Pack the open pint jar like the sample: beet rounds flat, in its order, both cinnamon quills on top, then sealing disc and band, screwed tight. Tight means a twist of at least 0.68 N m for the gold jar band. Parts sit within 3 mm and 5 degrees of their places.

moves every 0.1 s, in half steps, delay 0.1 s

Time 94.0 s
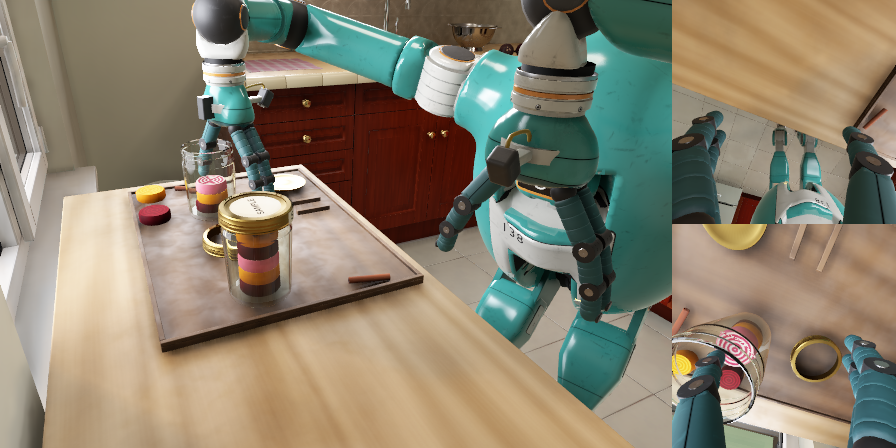C527 R460572427500600500577500436126t500425646i512574647m488574646e477520500 L543561346501600500429500570126t500575645i512426647m488426647e609515315

R498502502
R497506505
R496508503
R498508500
hold
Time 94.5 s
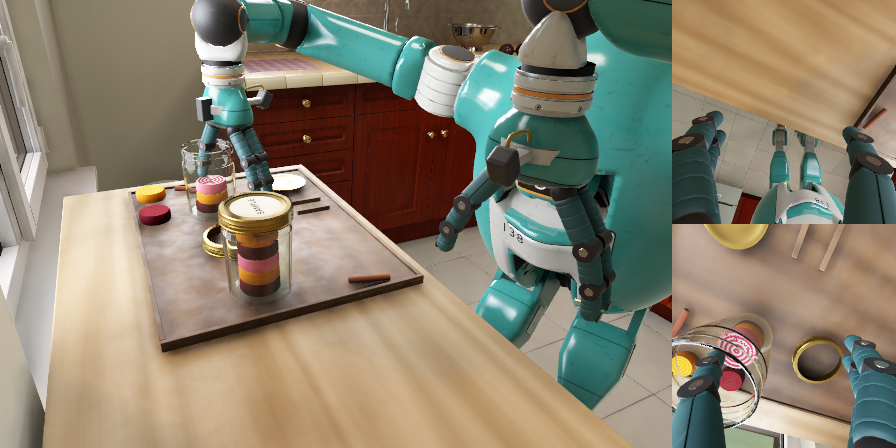C527 R460573427500600500577500436126t500425646i512574647m488574646e477520500 L543561346501600500429500570126t500575645i512426647m488426647e609515315

R500504500
hold
R502502500t500501500
R504502499500500498500
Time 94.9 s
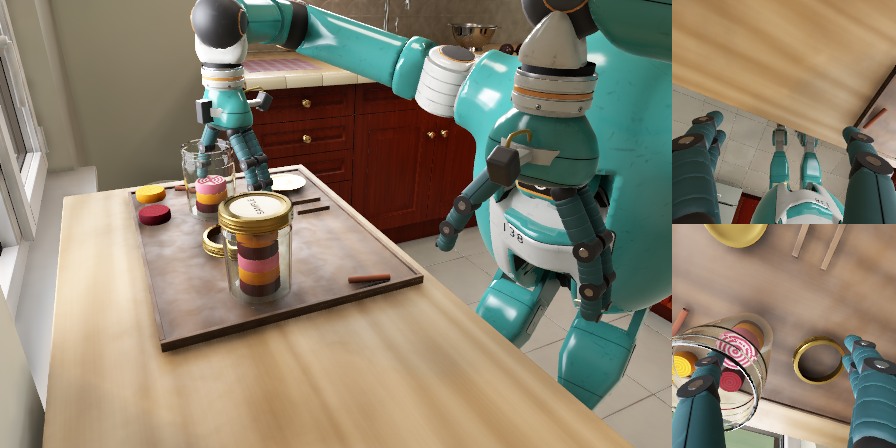C527 R460573427499600500577501436126t500424645i512574647m488574646e477520500 L543561346501600500429500570126t500575645i512426647m488426647e609515315

R504502497
R504502497
R504500497t500503501
R506500497
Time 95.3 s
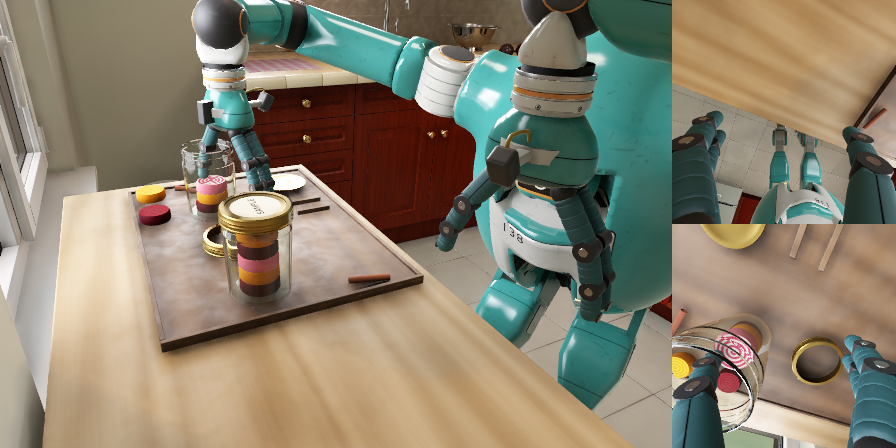C527 R460573427500600500577500436126t500423645i512574647m488574646e477520500 L543561346501600500429500570126t500575645i512426647m488426647e609515315

Rt500504501
R502502498
R502502498
hold
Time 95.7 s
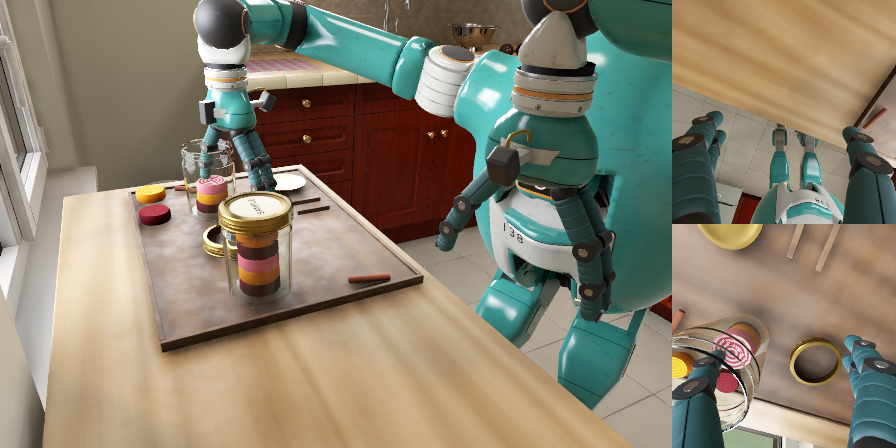C527 R461573427500600500577500436126t500424645i512574647m488574646e477520500 L543561346501600500429500570126t500575645i512426647m488426647e609515315

Rt500503502
hold
hold
hold
Rt500503501
R498502500
hold
hold
R500504500
hold
R498504500
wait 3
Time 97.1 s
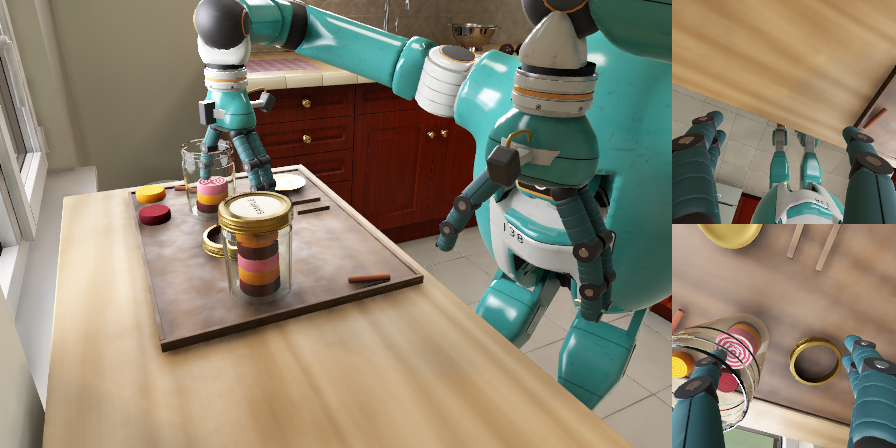C527 R461573427499600500577501436126t500425646i512574647m488574646e477521499 L543561346501600500429500570126t500575645i512426647m488426647e609515315

R498504500
Re502494502
hold
Rt500501501
R498504502
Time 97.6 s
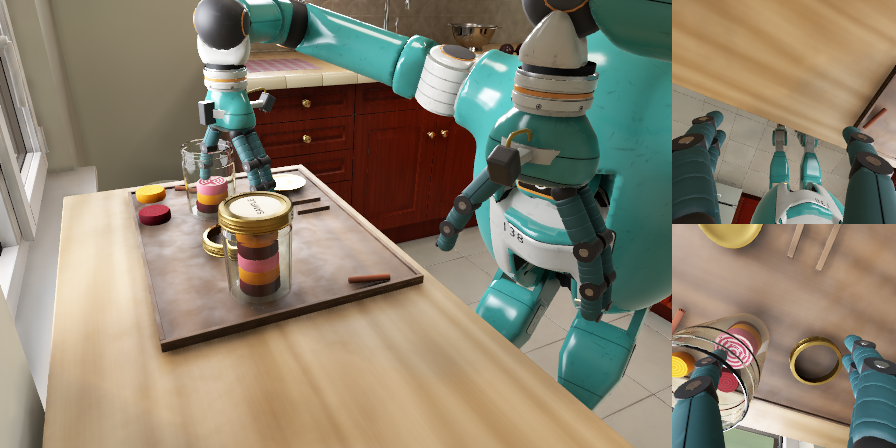C527 R461574426499600500577501436126t500425646i512574647m488574646e477520499 L543561346501600500429500570126t500575645i512426647m488426647e609515315

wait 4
R498504500
hold
hold
hold
Rt500501500
hold
hold
hold
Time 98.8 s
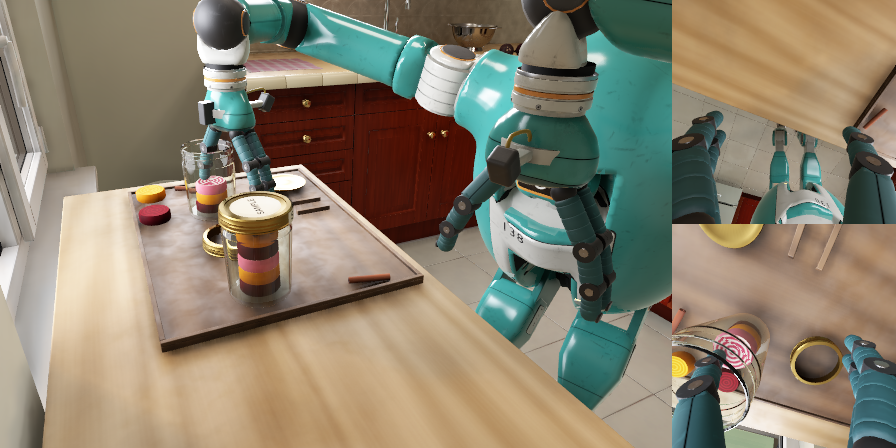C527 R461574427499600500577501436126t500424645i512574647m488574646e477520499 L543561346501600500429500570126t500575645i512426647m488426647e609515315

R500502500
R502502500t500502501
R504502497
R506502497
R506502497t500503501
R506502497t500504501
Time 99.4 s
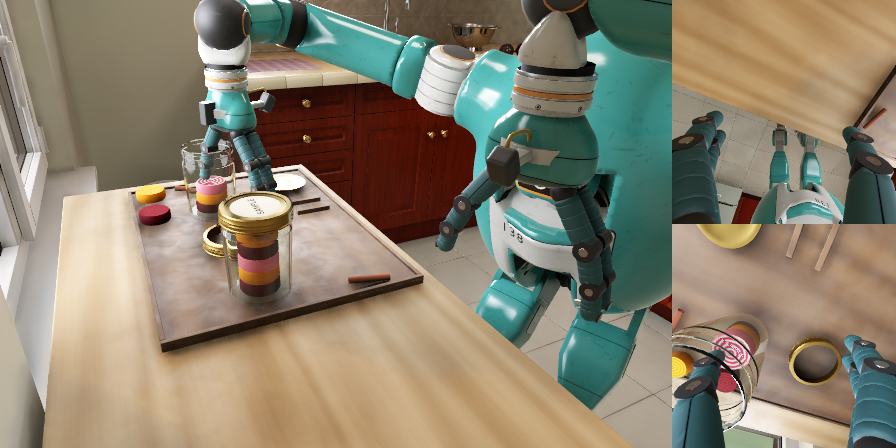C527 R461574426499600500577501436126t500423645i512574647m488574646e477520499 L543561346501600500429500570126t500575645i512426647m488426647e609515315

hold
Rt500505501
Rt500504502
Rt500504502
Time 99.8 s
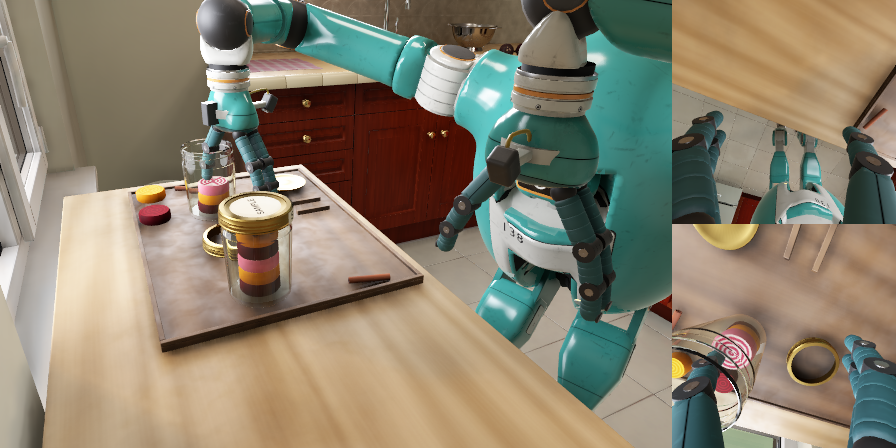C527 R462574426499600500577501436126t500424645i512574647m488574646e477520499 L543561346501600500429500570126t500575645i512426647m488426647e609515315

Rt500504502
hold
Rt500504502
hold
hold
hold
R498504500
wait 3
R498504500
Rt500503501
hold
R498504500
Rt500502501
hold
R498504500
hold
Rt500501500
R498504502
hold
R496504501
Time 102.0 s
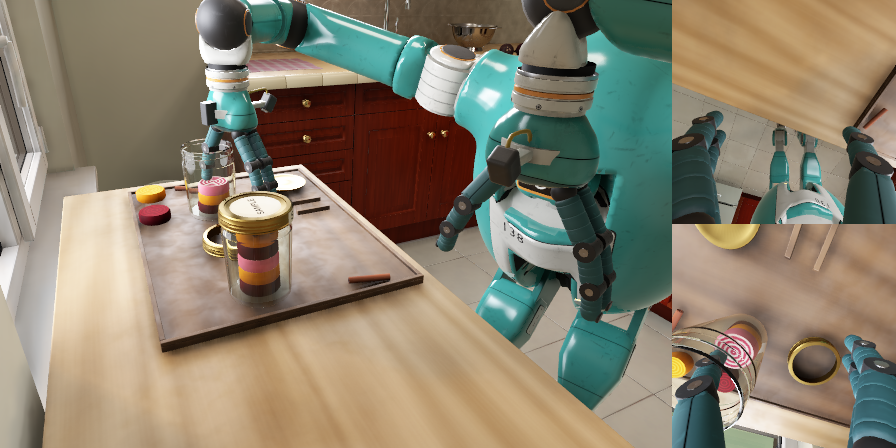C527 R462574426499600501577501436126t500426646i512574647m488574646e477520499 L543561346501600500429500570126t500575645i512426647m488426647e609515315

hold
hold
R498504502
hold
Rt500500501
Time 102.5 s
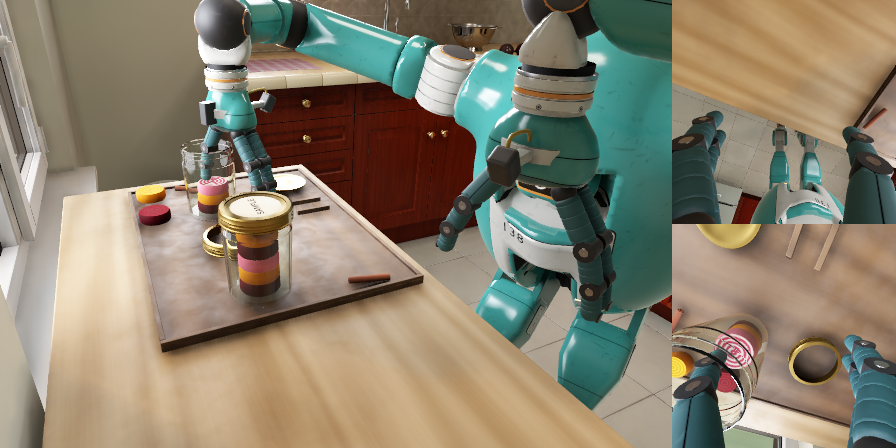C527 R461574426499600500577501436126t500426646i512574647m488574646e477520499 L543561346501600500429500570126t500575645i512426647m488426647e609515315

hold
R496504501
Rt500501500
R496504503
hold
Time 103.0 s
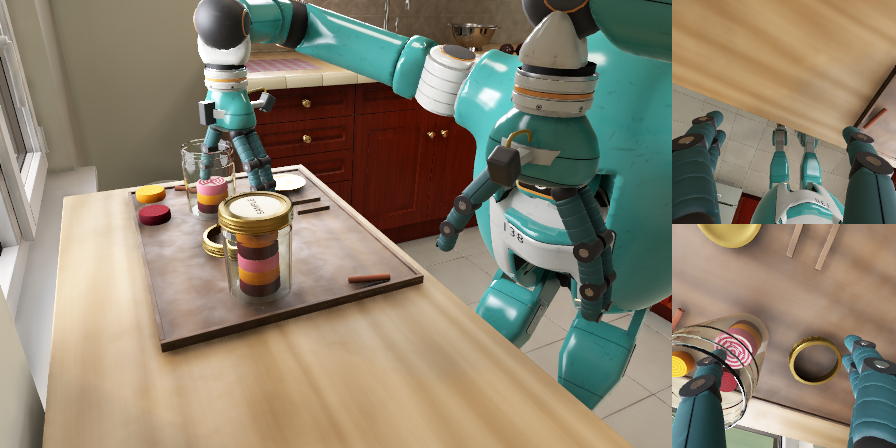C527 R461573426499600500577501436126t500425646i512574647m488574646e477520499 L543561346501600500429500570126t500575645i512426647m488426647e609515315

hold
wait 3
R496504503
hold
hold
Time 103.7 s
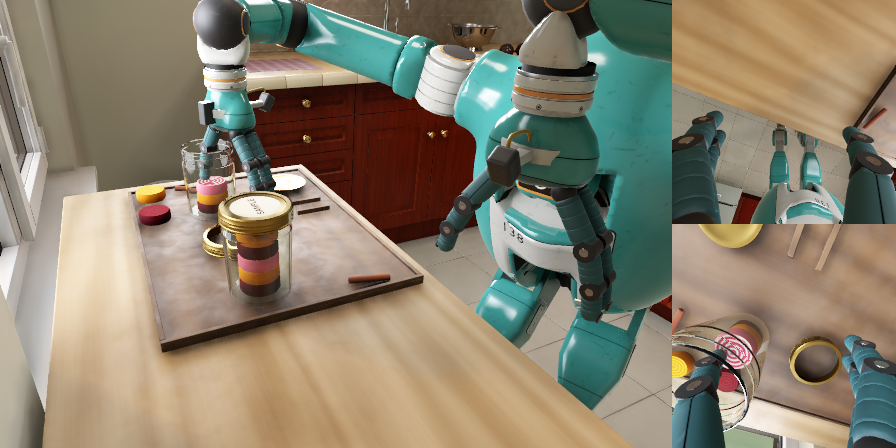C527 R461574426499600500577501436126t500425646i512574647m488574646e477520499 L543561346501600500429500570126t500575645i512426647m488426647e609515315

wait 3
R496504503
Rt500500499
hold
hold
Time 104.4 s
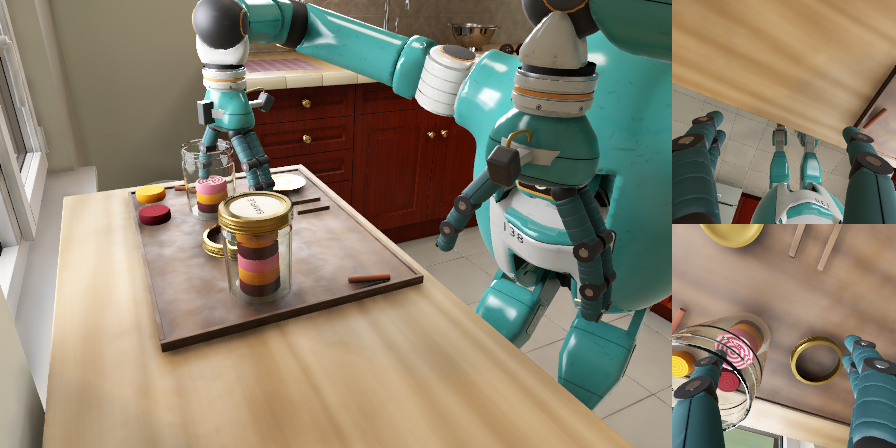C527 R460574427499600500577501436126t500425645i512574647m488574646e477520499 L543561346501600500429500570126t500575645i512426647m488426647e609515315

Rt500499500
hold
Rt500500501
hold
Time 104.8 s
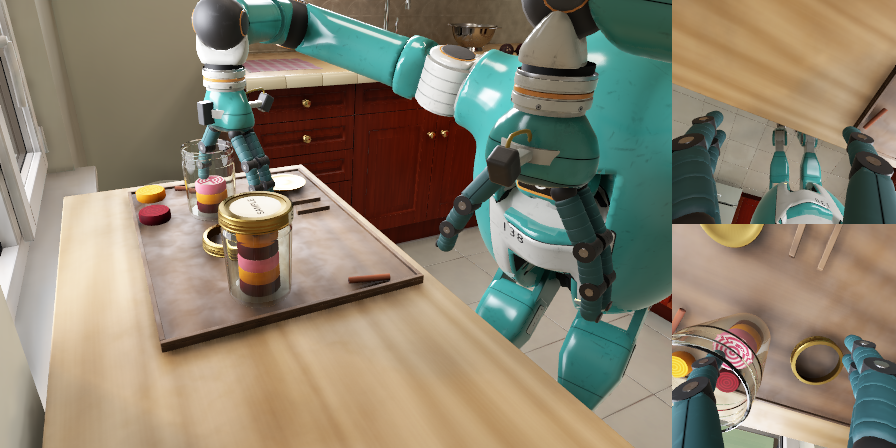C527 R460574427499600500577501436126t500424645i512574647m488574646e477520499 L543561346501600500429500570126t500575645i512426647m488426647e609515315

hold
hold
Rt500501501
R496504503
hold
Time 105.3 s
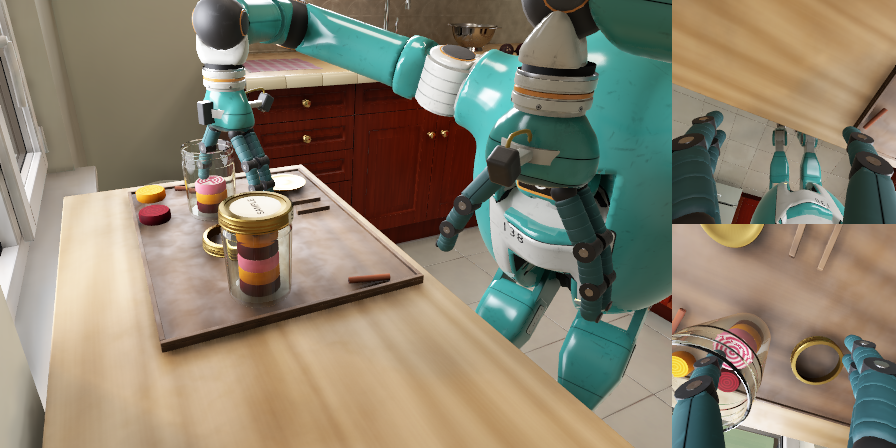C527 R460574427499600500577501436126t500424645i512574647m488574646e477520499 L543561346501600500429500570126t500575645i512426647m488426647e609515315

hold
R498500502t500502500
R498498502
R498492500
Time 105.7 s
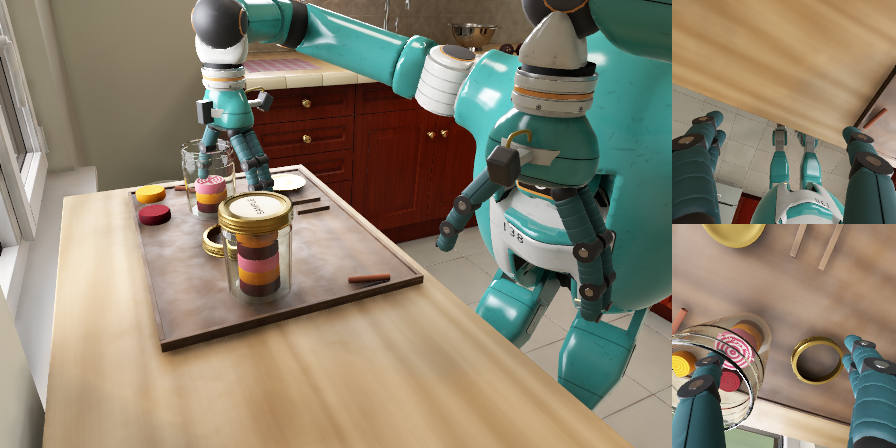C527 R460573427499600500577501436126t500425646i512574647m488574646e477520499 L543561346501600500429500570126t500575645i512426647m488426647e609515315

R500486500
R500474500t500499500
R500464498t500504500i500496500m500495500
R502456498t500505500i500495500m500494500
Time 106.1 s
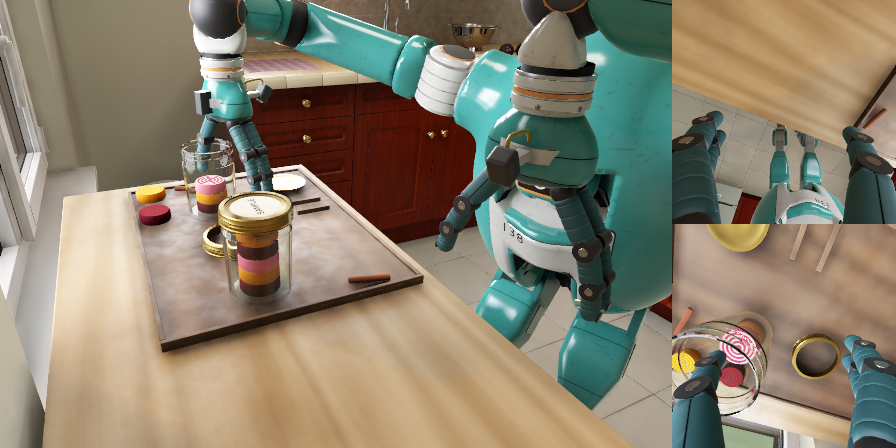C527 R460569427500600500577500436126t500426646i512574647m488574646e477519500 L543561346501600500429500570126t500575645i512426647m488426647e609515315

R504454497t500509500i500492500
R504452497t500504500i500496500m500495500
R502456498t500506500i500493500m500491500
R502466498t500507500i500496500m500495500
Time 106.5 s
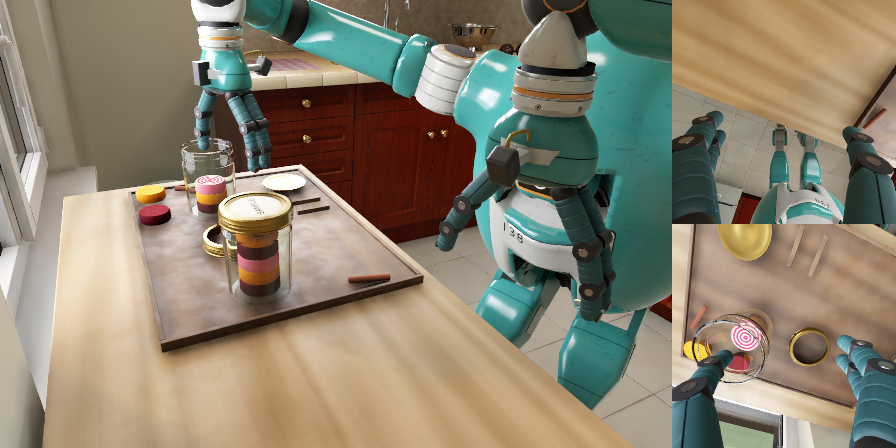C527 R460559427500600500577500436115t500434646i512566647m488566647e477518498 L543561346501600500429500570126t500575645i512426647m488426647e609515315

R502478498i500496500m500495500
Rt500501500i500496500m500496500
R500496500t500499500
Rt500500499i500497500
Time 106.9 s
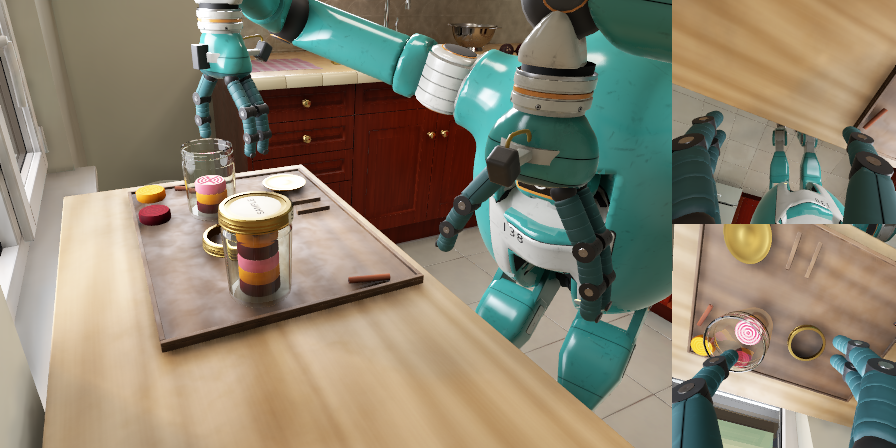C527 R461555426500600500577500436104t500439646i512561647m488559647e477517496 L543561346501600500429500570126t500575645i512426647m488426647e609515315

Rt500499500i500501500m500499500
Rt500505501i500496501m500495501
R500496500t500506500i500494500m500493500
R498492500500502500500t500512500i500489500m500488500
R494486499500512500500i500491499m500489499
R490484500500526500500t500507500i500490500m500489500
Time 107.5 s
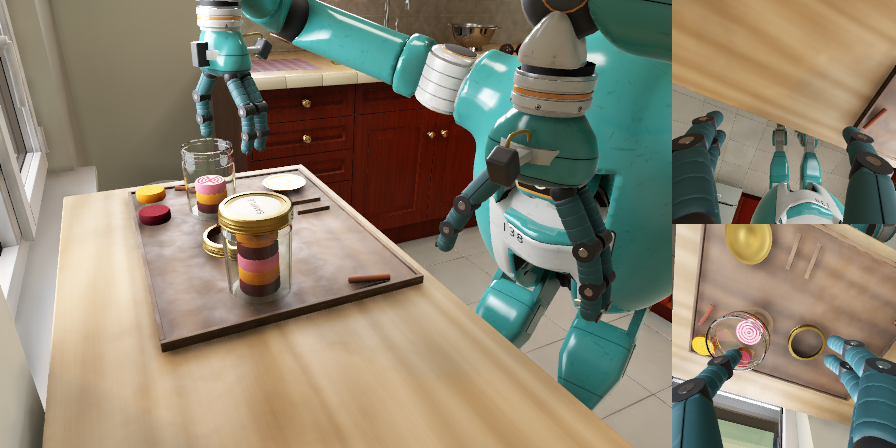C527 R461554426500600500576500436090t500445646i512554647m488552647e477517496 L543561346501600500429500570126t500575645i512426647m488426647e609515315

R486484501500546500500t500505500i500489500m500495500e501490494
R482484501500564500500t500505499i500490500m500495500
R478486502500570500500t500507500i500495500m500495500
R476492502500570500500t500508500i500496500
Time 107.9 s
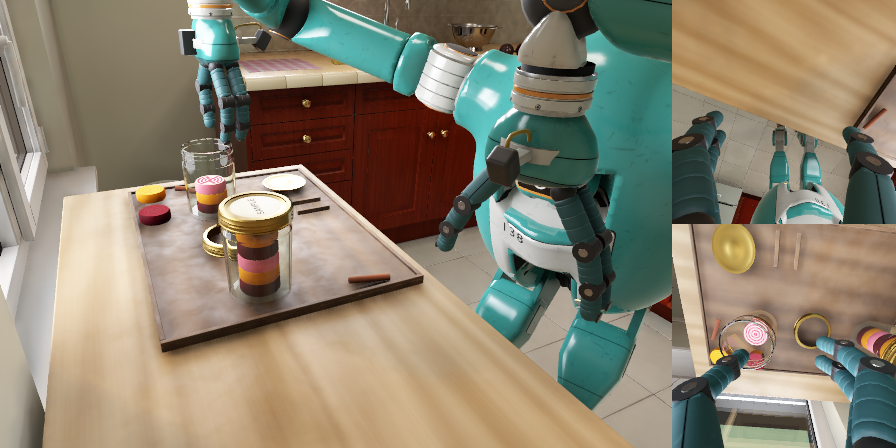C527 R457550426500600500551500414072t500453646i512542647m488542647e477515495 L543561346501600500429500570126t500575645i512426647m488426647e609515315

R474494503500570500500t500505500i500493499m500493500
R474494503500570500500t500502500i500498500m500499500
R476496502500570500500t500505499i500496499m500496499
R474498503500570502500t500501500i500502500m500502500
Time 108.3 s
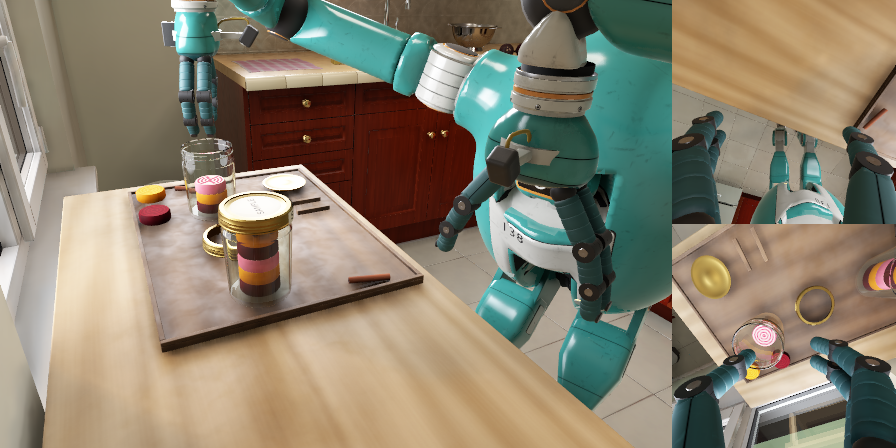C527 R452548427500600500500500400059t500460646i512536646m488536647e476515493 L543561346501600500429500570126t500575645i512426647m488426647e609515315

R474500503500570502500e501494494
R474500503500570500500e501492494
R474500501500570500500m500501500
R474502501500572500500
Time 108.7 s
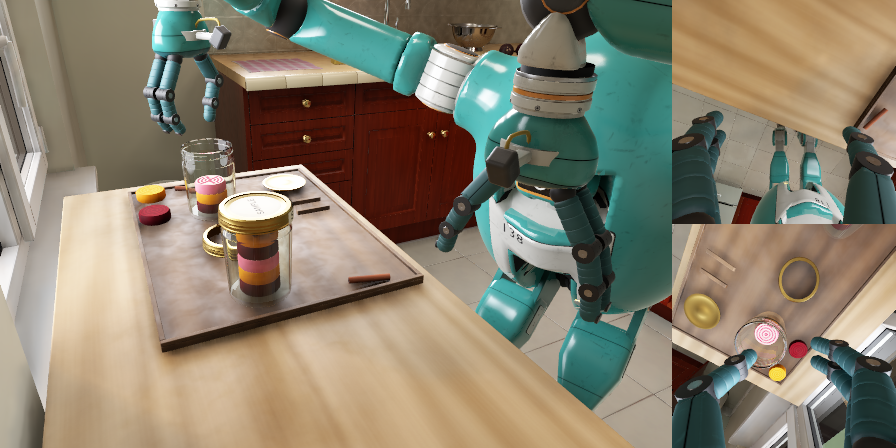C527 R446548427500600500449500414059t500461646i512537646m488538647e476514491 L543561346501600500429500570126t500575645i512426647m488426647e609515315

R476506502500570500500
R476506502500570502500
R476508502500570502500
R476510502498570500500
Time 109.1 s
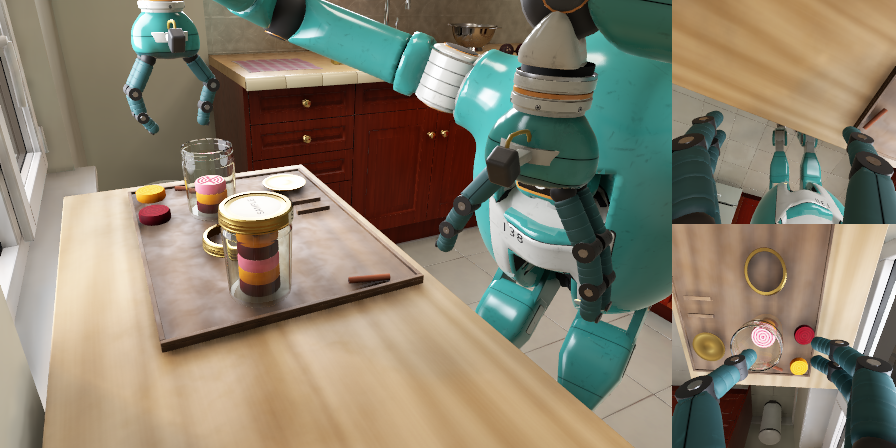C527 R441549427500600501412501452060t500461646i512538646m488538646e475515489 L543561346501600500429500570126t500575645i512426647m488426647e609515315

R476512502498570500500e499498496
R478514502500570502500e499496492
R480516502500572502500e499500496
R482518501500570500500
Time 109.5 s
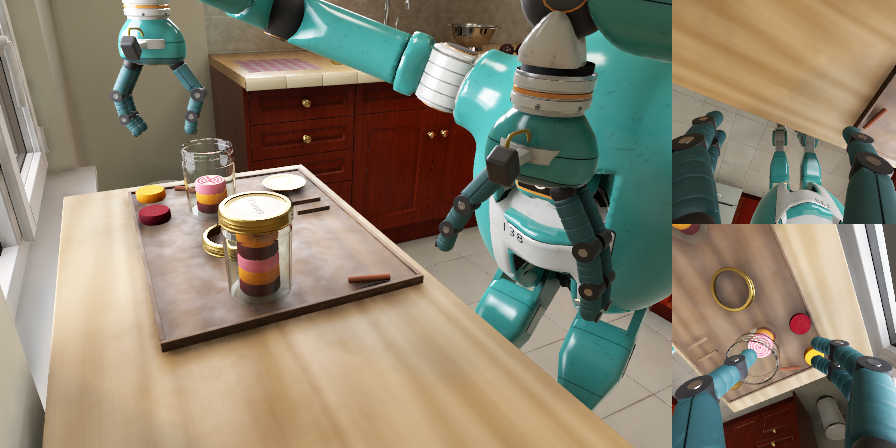C527 R435551428500600500400500504060t500461646i512538646m488538646e475515487 L543561346501600500429500570126t500575645i512426647m488426647e609515315

R482518501500570500500
R484518501500566500500
R492512501500540500500
R498504500500514502500
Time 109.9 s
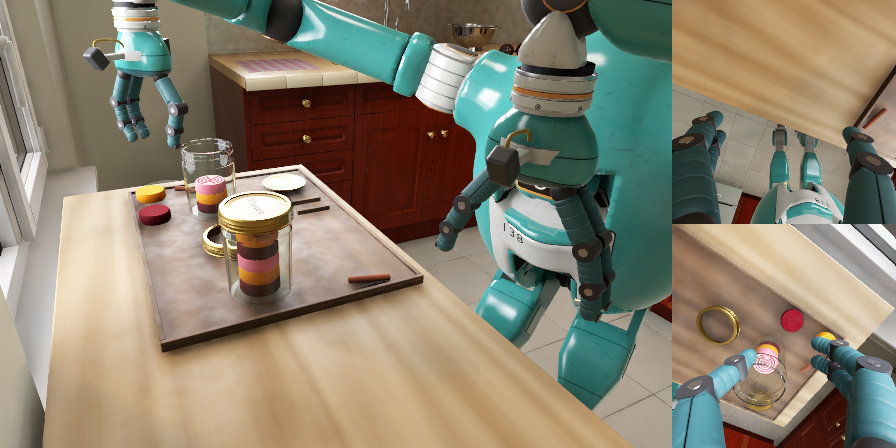C527 R432555428500600500416500554060t500461646i512538646m488538646e474516486 L543561346501600500429500570126t500575645i512426647m488426647e609515315

R500500500
hold
R498502500500504500500
R494510501500530500500
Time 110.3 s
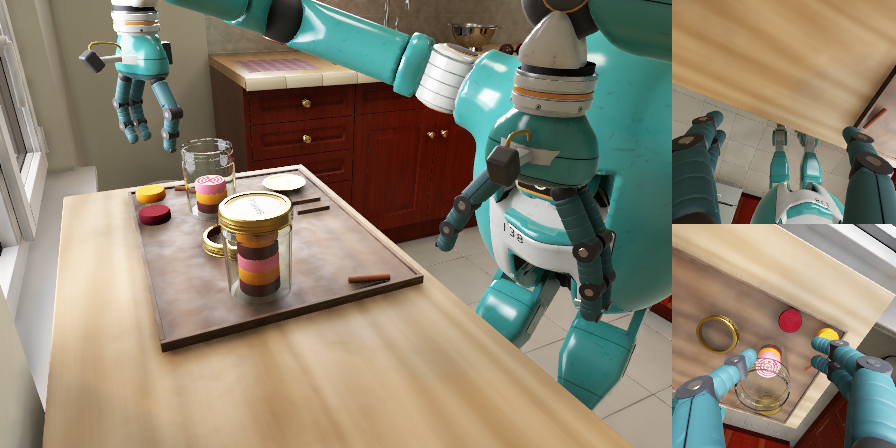C527 R431556428500600500419499559060t500461646i512538646m488538646e474516486 L543561346501600500429500570126t500575645i512426647m488426647e609515315

R490518500500556500500
R490524500500568500500
R490526502498566500500
R492524501498546500500e501500504
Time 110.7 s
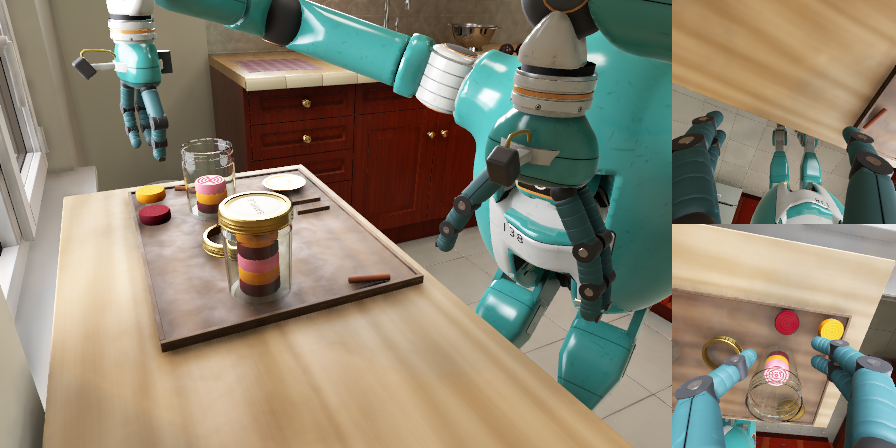C527 R429559428500600501445500583060t500461646i512538646m488538646e474517486 L543561346501600500429500570126t500575645i512426647m488426647e609515315

R494524501500524500500
R494524501500510500500
R494526501
R496526501
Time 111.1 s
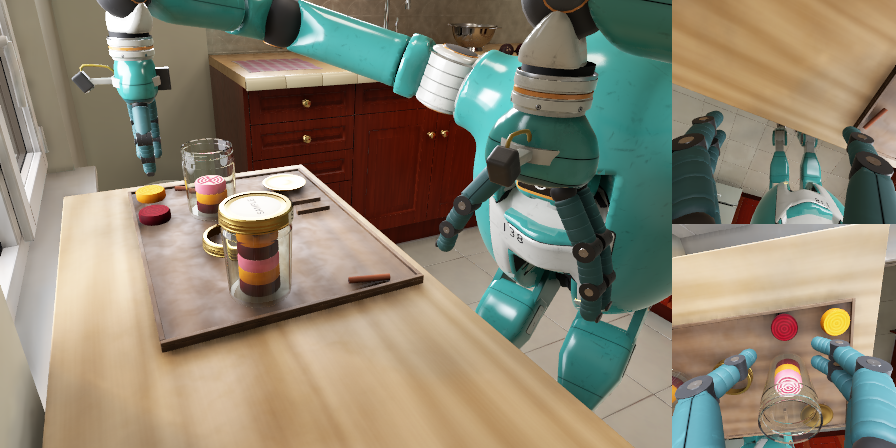C527 R428565428500600500465500594060t500461646i512538646m488538646e474518486 L543561346501600500429500570126t500575645i512426647m488426647e609515315

R498526500
R498526500
R498526500
R498526500
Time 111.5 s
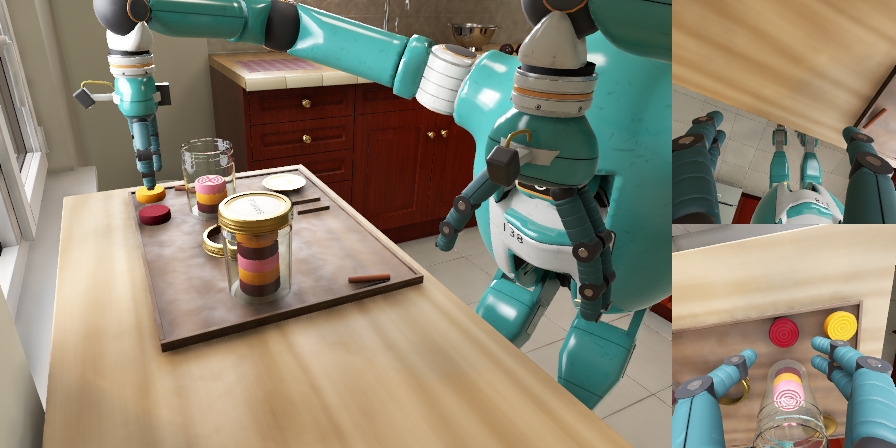C527 R427571428500600500466500594060t500461646i512538646m488538646e473520487 L543561346501600500429500570126t500575645i512426647m488426647e609515315

R498526498
R500524500
R500520500
R500516500
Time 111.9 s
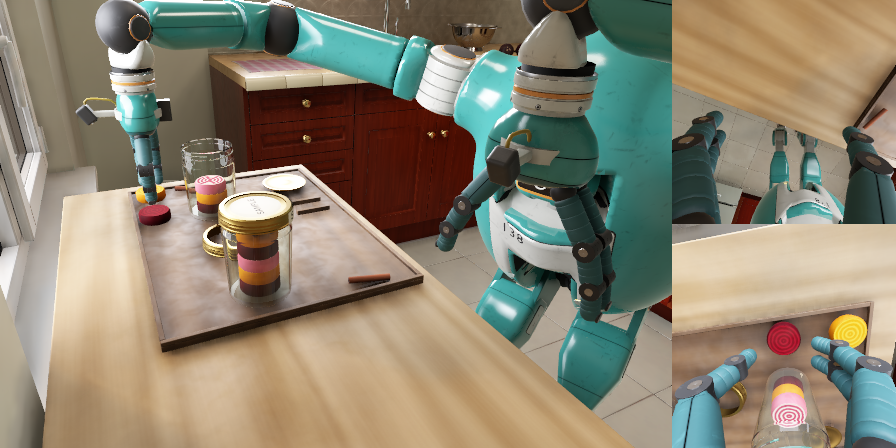C527 R427576428500600500465500594060t500461646i512538646m488538646e473521487 L543561346501600500429500570126t500575645i512426647m488426647e609515315

R500514500
R500508500
R500504500
R500502500
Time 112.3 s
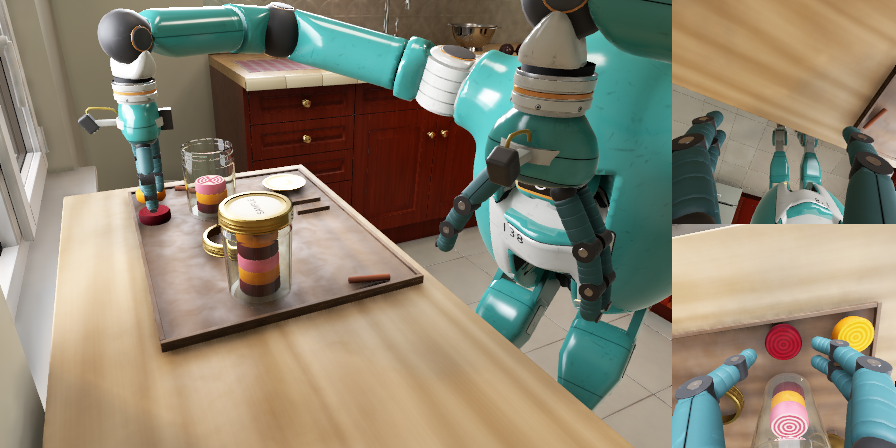C527 R427579428500600500465500594060t500461646i512538646m488538646e473522488 L543561346501600500429500570126t500575645i512426647m488426647e609515315

hold
hold
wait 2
R500510498500510500500
R500522498500518500500
